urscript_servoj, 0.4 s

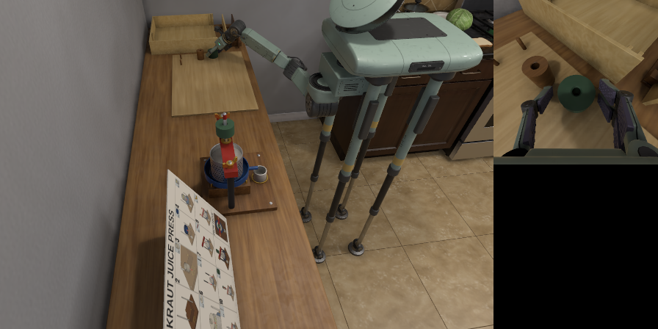R joints 93 79 -58 68 -123 70 11, 625 -690 42, 50 -50 -71, -70 -71 0, 78. Torso joints 611. Base. Camera 709 1066 907, -11 -69 -71, -99 15 1
servoj([1.6188, 1.3837, -1.0144, 1.1875, -2.1398, 1.2218, 0.1962])
rq_move(90)
set_torso([0.611])
set_base([0.000, 0.000, 0.0000])

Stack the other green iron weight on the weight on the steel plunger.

servoj([1.6183, 1.3838, -1.0144, 1.1866, -2.1396, 1.2218, 0.1958])
rq_move(160)
set_base([0.000, 0.000, -0.0002])
